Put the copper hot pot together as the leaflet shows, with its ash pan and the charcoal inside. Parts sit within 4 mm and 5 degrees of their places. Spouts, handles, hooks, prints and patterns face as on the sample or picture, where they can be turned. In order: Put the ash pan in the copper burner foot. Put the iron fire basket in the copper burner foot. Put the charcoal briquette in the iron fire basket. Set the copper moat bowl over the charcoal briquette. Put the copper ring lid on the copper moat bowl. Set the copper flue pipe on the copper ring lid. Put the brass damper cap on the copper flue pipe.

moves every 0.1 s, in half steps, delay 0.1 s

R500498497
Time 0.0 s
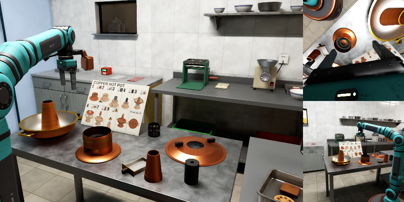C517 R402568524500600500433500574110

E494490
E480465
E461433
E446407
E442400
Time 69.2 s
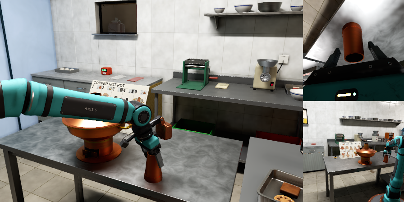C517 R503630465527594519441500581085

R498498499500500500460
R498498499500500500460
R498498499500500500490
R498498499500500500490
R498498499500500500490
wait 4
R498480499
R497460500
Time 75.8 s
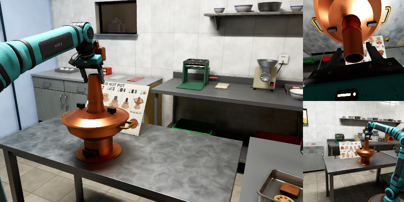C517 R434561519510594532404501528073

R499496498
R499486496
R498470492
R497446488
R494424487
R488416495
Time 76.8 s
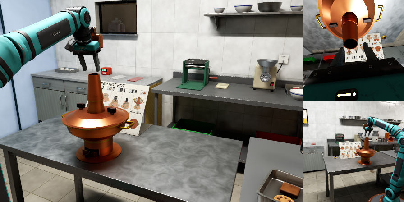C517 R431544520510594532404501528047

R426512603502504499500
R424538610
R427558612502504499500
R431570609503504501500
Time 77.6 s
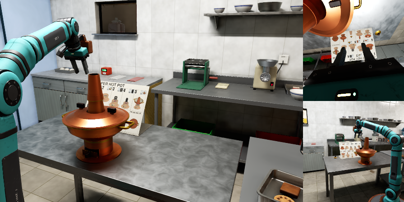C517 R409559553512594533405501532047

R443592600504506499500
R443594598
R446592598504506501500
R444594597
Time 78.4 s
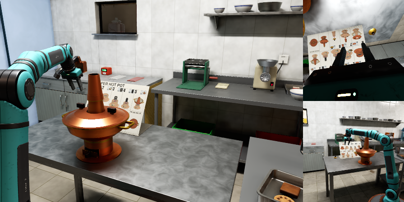C517 R392589586515592535407500537047

R445594598502506499500
R446594598
R446594597503504501500
R448596597504504500500
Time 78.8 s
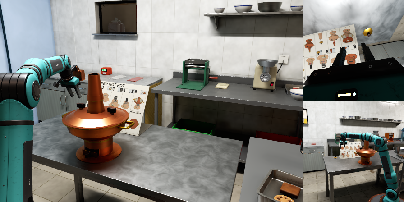C517 R383605602516592535408501540047

R450596596
R455594590
R461592584502502499500
R473580567
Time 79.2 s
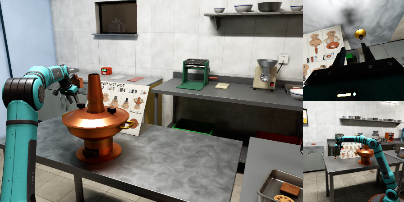C517 R375620617517592536409500541047

R485564549
R494542529
hold
hold
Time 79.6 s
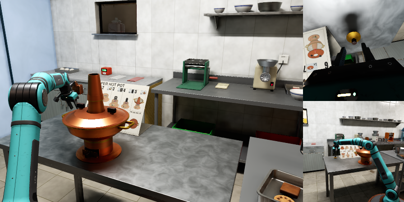C517 R373631625517591536409500542047

hold
hold
R503510503
R507524510
R510544517
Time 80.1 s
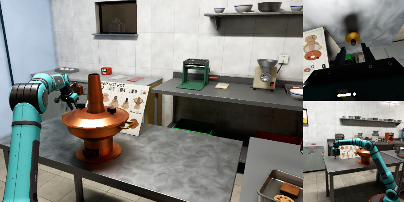C517 R373632626517591537409500542047

R513556523
R513556523
R511546519
R507528510
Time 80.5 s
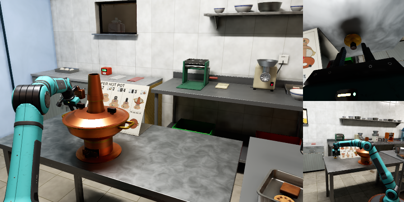C517 R375641630517591536409500542047

hold
R500502500
hold
R499496498503502501460
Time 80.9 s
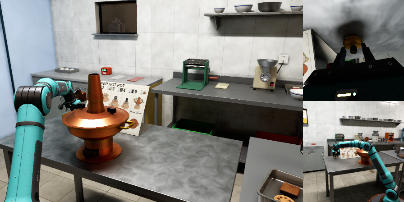C517 R375644631517591537409500542047

R499496498503502501460
R501496497500500500460
R499496498500500500476
hold
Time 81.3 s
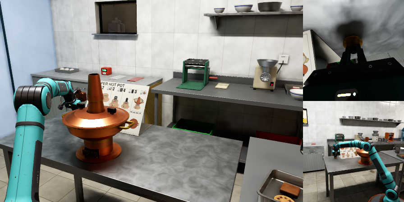C517 R375644631517591537410500543018

hold
hold
R501478497
R500458496
R499426489
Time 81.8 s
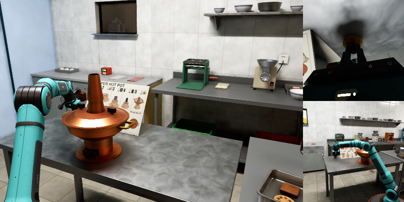C517 R375642631517591537410500543018

R499404478
R502384462500498500500
R506372446
R513366434500496500500
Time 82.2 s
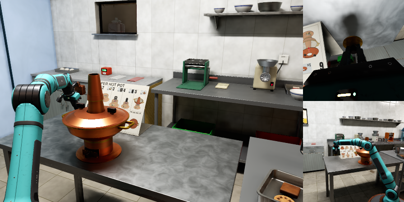C517 R375626627517591537409500542018

R520366429
R526368428500496500500
R531368427500496500500
R534370425500496500500
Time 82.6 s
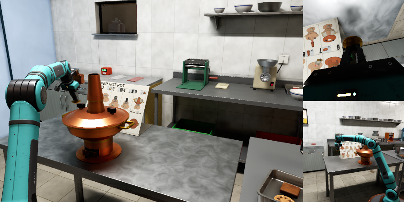C517 R379606616516591537408500540018

R536370423500496500500
R538374421500496500500
R542376419500496500500
R543380417500496500500
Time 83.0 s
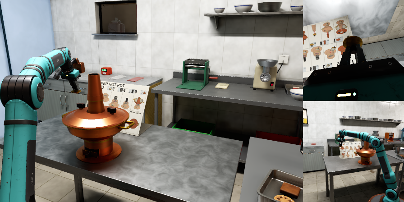C517 R385586604515591538408500538018

R547382414500496500500
R547386409500496500500
R551390406500494500500
R554396402
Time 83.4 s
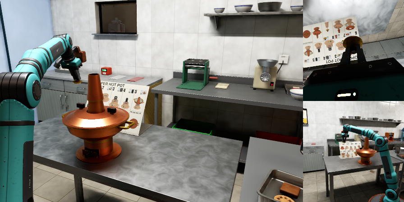C517 R392568591514591538407499536018

R557402397499494498500
R560408392
R561414388500496500500
R565424383500496500500
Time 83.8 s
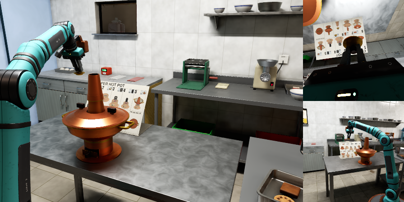C517 R402554574513591539406500533018

R566432381500496500500
R568440379500496500500
R570446377500496500500
R572456375499496498500
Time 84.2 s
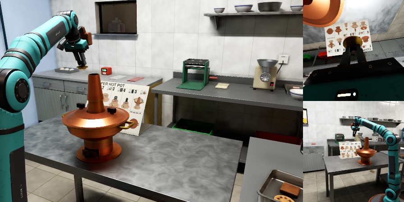C517 R412544556512591539405499531018

R572462373
R574470369499496498500
R575476370
R570484376
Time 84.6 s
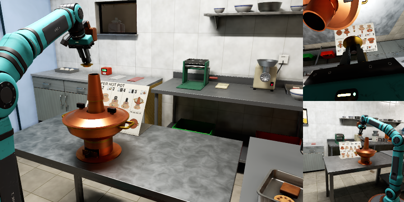C517 R424539536512591539404500529018

R563494389
R549506412
R537514435
R522512460
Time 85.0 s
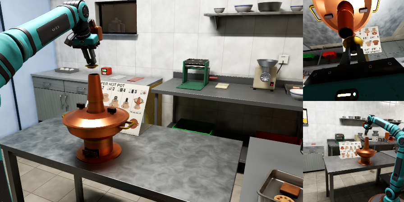C517 R433540521512591539404500529018

R511508480500500500500
R502500491
hold
hold
hold
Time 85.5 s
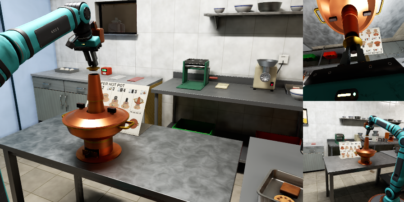C517 R434541519512591539404500529018

hold
R499510498
R499524498
R499530498
R499530498
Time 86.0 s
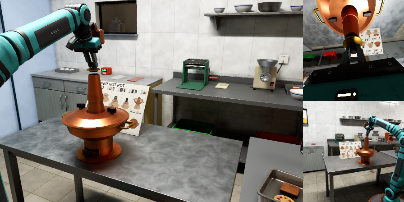C517 R434544519512591539404500529018

R499524498
R499520498
hold
hold
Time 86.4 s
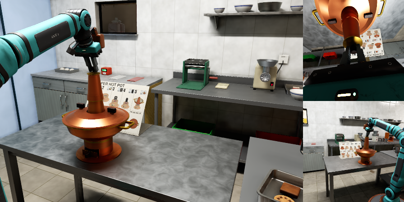C517 R434548519512591539404500529018

R499500496
hold
hold
R499498498500498500516
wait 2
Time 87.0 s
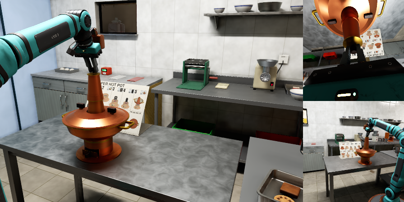C517 R434548519511591539404500528031

hold
R498490494
R497476490
R493456477
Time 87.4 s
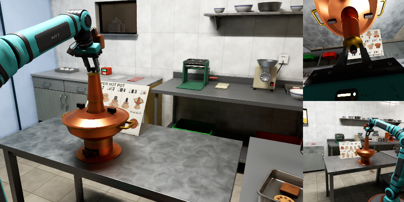C517 R434547519511591539404500528034

R488438460
R481430435502500499540
R473430408502500499540
R468440389500500500540
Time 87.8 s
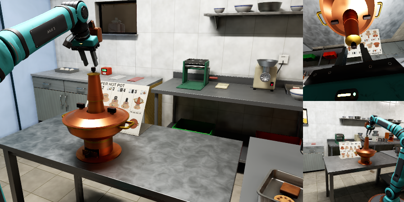C517 R432538511511591540404500528060

R465452379500500500520
R466466383
R469478394
R473486414
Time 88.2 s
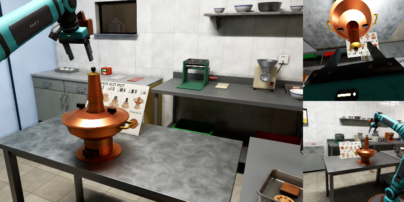C517 R427531493511591540404500528080

R480492437
R486494458
hold
hold
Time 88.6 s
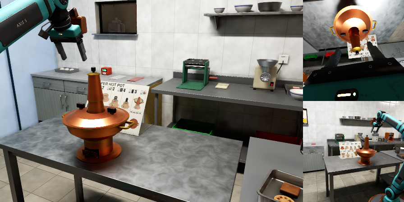C517 R424530484511591540404500528080

R498498494
hold
hold
R498498499
hold
R496500499
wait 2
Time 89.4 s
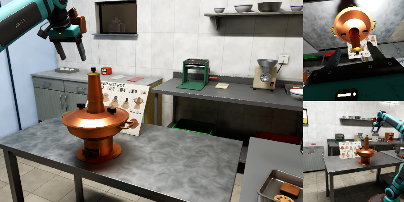C517 R424530484511591540404500528080

R498498499
hold
hold
hold
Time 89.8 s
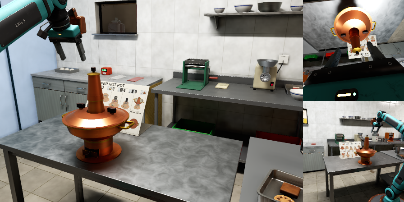C517 R424530484511591540404500528080

hold
hold
hold
hold
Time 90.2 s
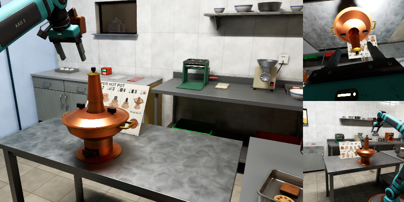C517 R424530484511591540404500528080

done
